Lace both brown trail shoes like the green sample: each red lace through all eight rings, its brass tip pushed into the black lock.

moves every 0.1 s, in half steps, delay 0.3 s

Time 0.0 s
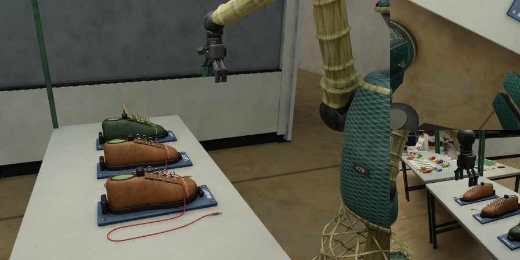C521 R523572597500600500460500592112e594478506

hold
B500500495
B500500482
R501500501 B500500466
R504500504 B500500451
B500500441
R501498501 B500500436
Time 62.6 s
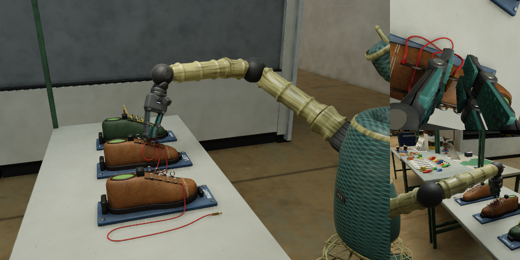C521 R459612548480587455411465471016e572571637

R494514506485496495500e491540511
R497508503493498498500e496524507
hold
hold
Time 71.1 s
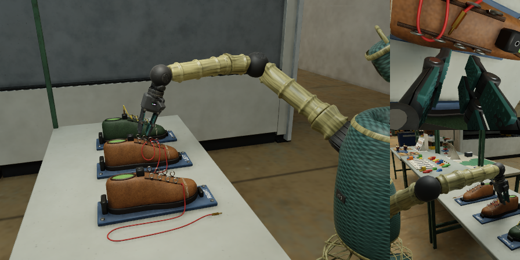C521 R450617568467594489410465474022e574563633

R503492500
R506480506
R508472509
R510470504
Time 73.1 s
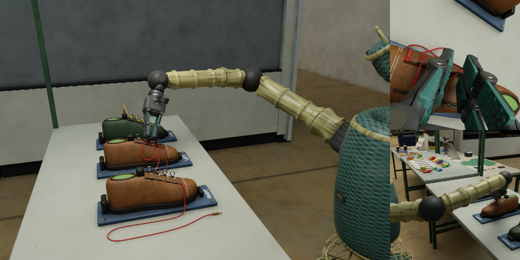C521 R458616553490574434410465474016e571584644

R500500497
R499502496504500502497
R497506494508502503497e497498497
R496508493507502504500
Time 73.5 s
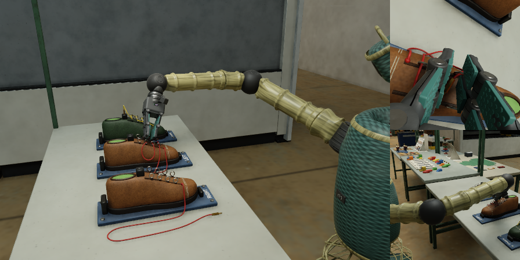C521 R458616553492572431410465475016e571586645

R496512496504502502500
R497512497
hold
R500502497500500500487
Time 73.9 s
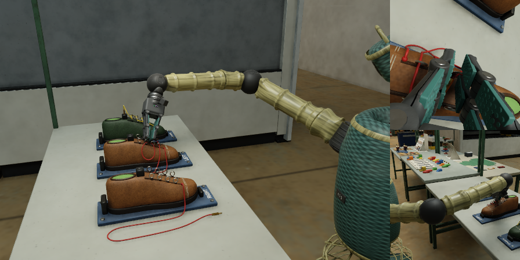C521 R457618552489575434410464474013e570586644

R500502497
hold
hold
R499500499501500501500
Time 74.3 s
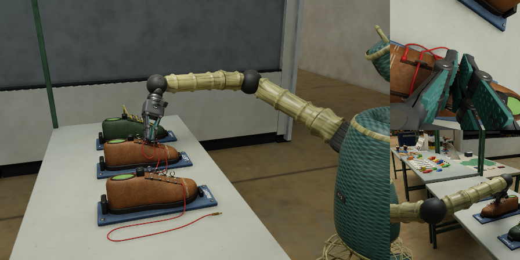C521 R457619552489575435410465474006e570586644

R493494496513504505500
R489488494521508508500
R493488493517506506500
R499492499
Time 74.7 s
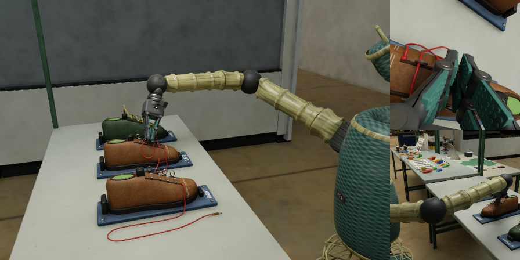C521 R457619552489576436410465474005e570585644

hold
hold
R502500496
hold
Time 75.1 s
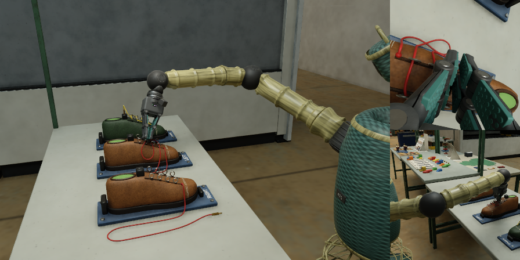C521 R455617552484581444410464474005e570580641

hold
hold
hold
R500498503506504500500
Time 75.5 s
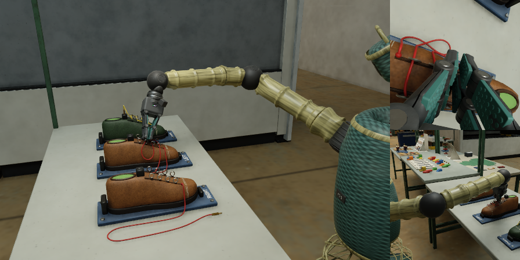C521 R455617551484581444410464474005e570580641

R497500508511506500500
R497500511514506503500
R495502513515506505500
R497502508511504503500
R497502503507502502500
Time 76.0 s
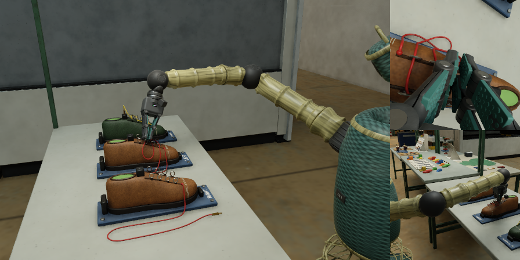C521 R455617553483583447410465474005e570578640

hold
R500500500501502501510
R501498499500500500508
hold
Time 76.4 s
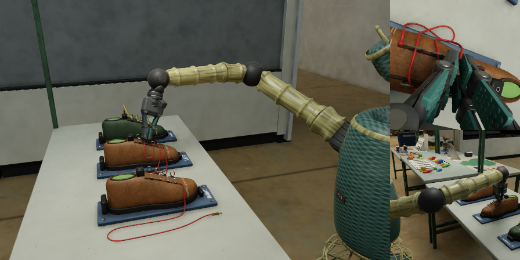C521 R454618555479587455410465474005e571575639

R500500497500500500500
R501498499503502500500
R506486500514506503500
R508474503527510508500
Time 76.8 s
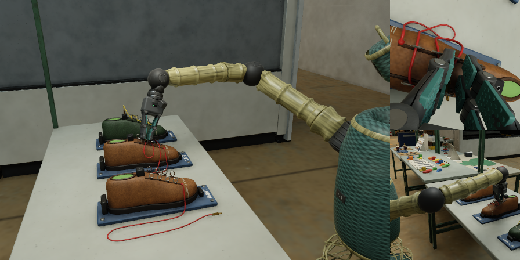C521 R454618555479587455410465474014e571575639

R502480517532512511500
R492494538534512509508e510464482
R486502555525510506500
R483500555515506505500
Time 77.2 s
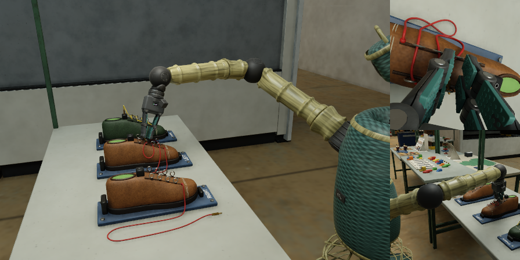C521 R455615555475590465410465475014e573569636

R486500541511504503500
R487508527510504502500
R490510510
R497508500
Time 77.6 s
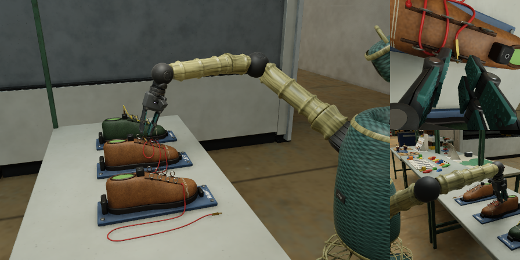C521 R452615566468593484410465475022e575563635

R500504497501500501500
hold
hold
hold
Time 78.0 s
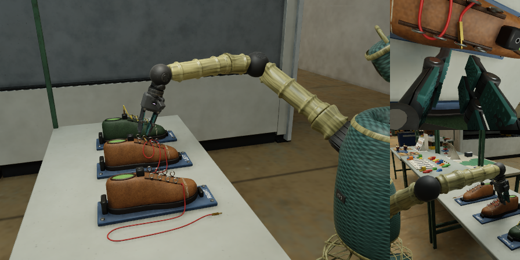C521 R450617569467594489410465475022e574563634

hold
hold
R500498500
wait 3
R499508496500500500492
R497518491
R496516490
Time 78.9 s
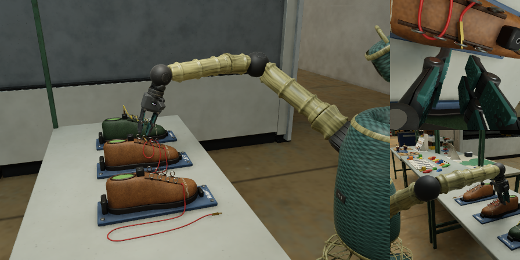C521 R450617569467594489410465474022e574563634

R499510493
hold
R500500497
R500498497500500500486
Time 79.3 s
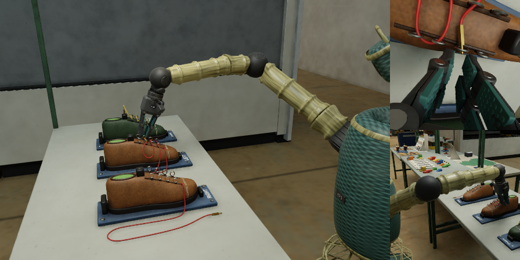C521 R449620568467594489410465474014e573563633

hold
hold
R500500500
hold
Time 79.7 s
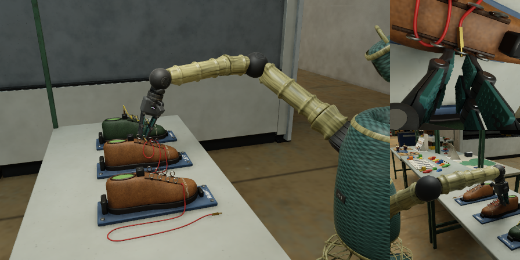C521 R449620567467594489410465474010e573563633

R501500501493496498500
R503500503487494495500
R501500507490496498500
R500500508
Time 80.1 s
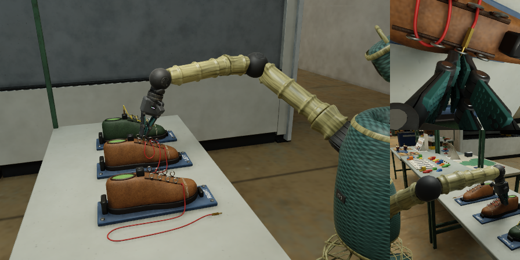C521 R449620567467594489410465474002e573563633

hold
hold
hold
hold
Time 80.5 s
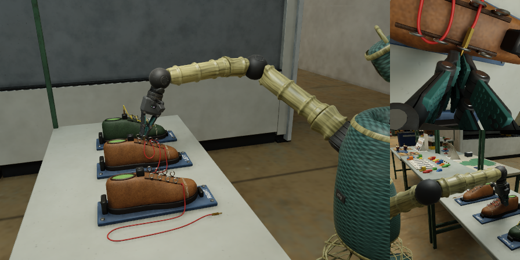C521 R450620569468593482410464474002e574566636

R498496510
R495496518
R494496528e501512510
R493496537500502497500e503512511
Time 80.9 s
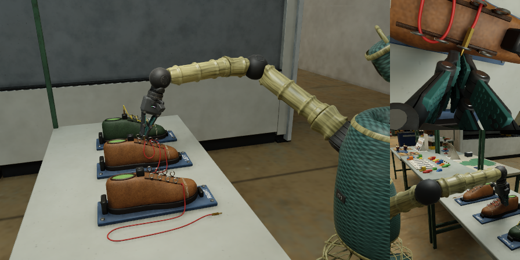C521 R450620569468593482410464474002e574566636

R499496548503514494500e507500507
R511500555504528490500e513490505
R531510562506534486500e524488513
R548522568506538486500e531490523
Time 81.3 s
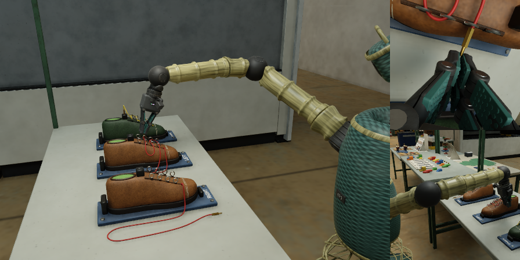C521 R448620575469593482410465475002e574568638

R559534565505536485500
R564540558505534485500
R567544550503534483500
R570548544502536484500e535508533
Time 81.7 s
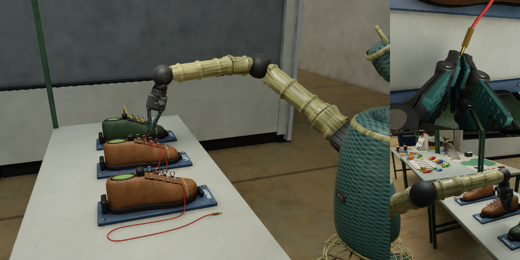C521 R456623591475597494403475500002e579566641

R566552537500538483500e529512530
R562556530498538483500e522512523
R545552512498536483500e507508510
R530546499499534484500
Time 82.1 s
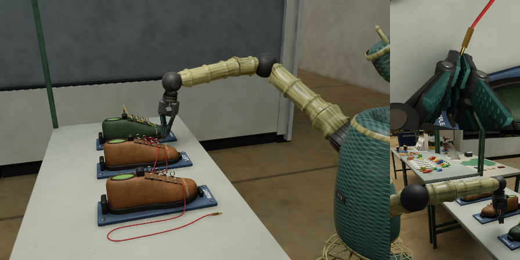C521 R471634602485599500405486526002e588567649

R512532489497526489500
R502520487499518493500
R499508493
R499500496499502499510
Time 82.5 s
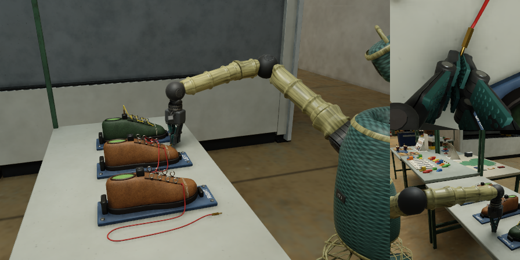C521 R479645604497600501414497551002e590568652

R499498496
hold
hold
R500496497500500500504
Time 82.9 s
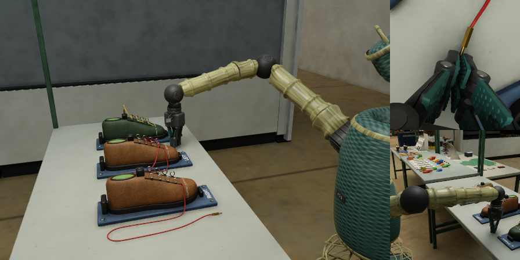C521 R479646603500600500417500556010e588568650

R493488487497500503500
R482480473494500506500
R471482455493500507500
R465490445491500505500e471502478
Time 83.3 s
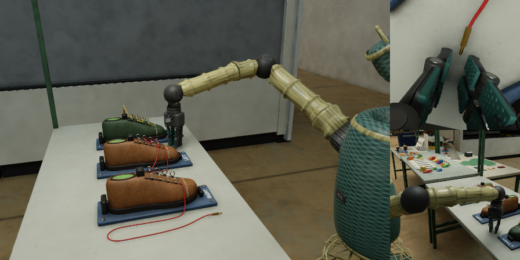C521 R479646603500600500417500556020e588568650

R467498451491500505500
R475502463491500505500
R488502478
R496500490
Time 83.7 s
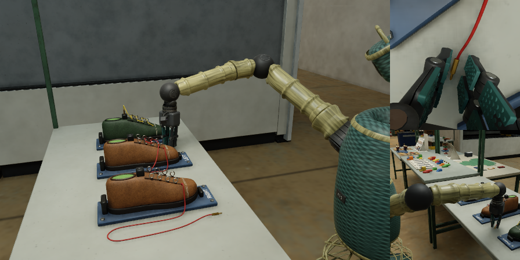C521 R472643592495600494417500556020e584567646

hold
hold
R497504497
R497512494
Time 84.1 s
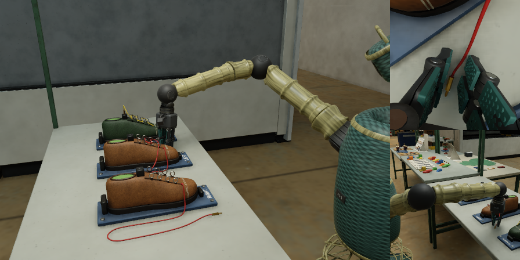C521 R470643588494599491417500556020e581568644

R496516493500498500500
R497514494
R499508496
R501504499
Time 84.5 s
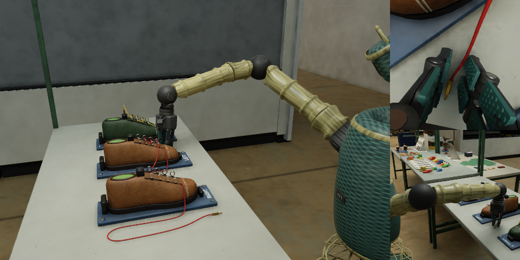C521 R469645588494599491417500556020e580568644

R500506497500500500480
hold
hold
hold
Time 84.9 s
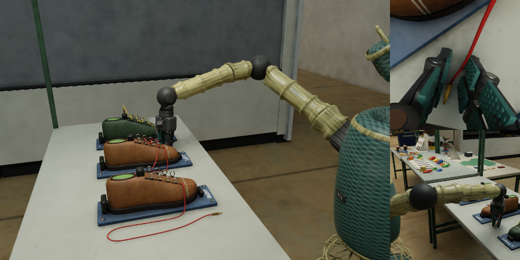C521 R469646587494599491417500555020e579569643

hold
hold
R494484500499510501500
R490466498497520500500
R482450495497534500500e499482484
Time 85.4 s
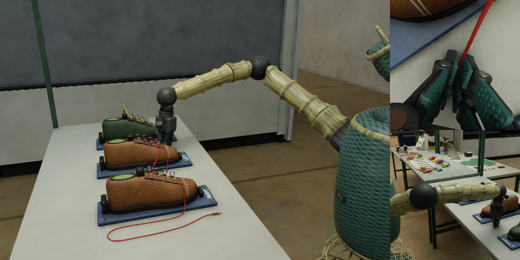C521 R469647587494599491417500555006e579569643

R472444494497548500500e494476476
R466444491494552500500e489472469
R462444486494552500500e487470463
R458448482496552501500e483472459
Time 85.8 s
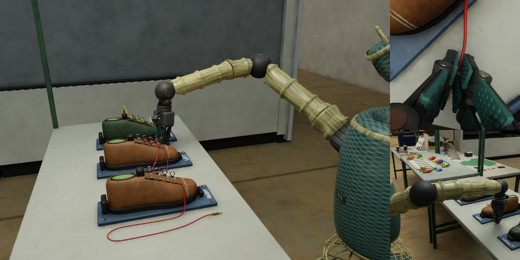C521 R466639587492599490430501571006e579566641

R454452480496554501500
R455456479494554503500
R457458475496552504500
R458462474496552504500
